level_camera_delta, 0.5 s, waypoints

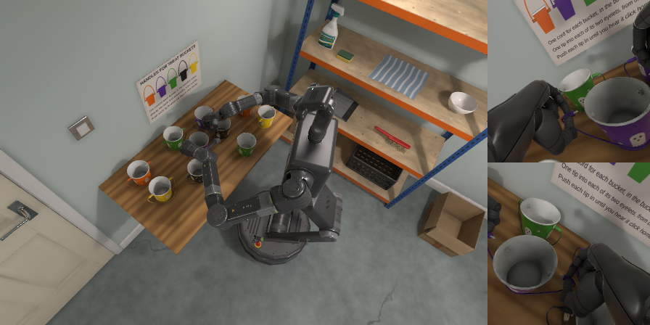R -117 1241 960, -11 98 -17, -85 0 53, 0, tips 18 36 106, 19 54 108, 7 45 63, -10 43 56, -22 42 51. L -212 1244 825, -22 91 34, 79 37 -49, 0, tips 18 -37 105, 19 -56 107, 7 -45 63, -10 -43 56, -22 -41 51. Base. Camera 2143, 6 85 52, 100 -7 0

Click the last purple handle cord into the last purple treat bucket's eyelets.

R496526502500500500500t501512494i503486488m500500502r500500500l501500501 L496524504500500500500t502487493i503512493m500500500r500500500l500500500 B500500500
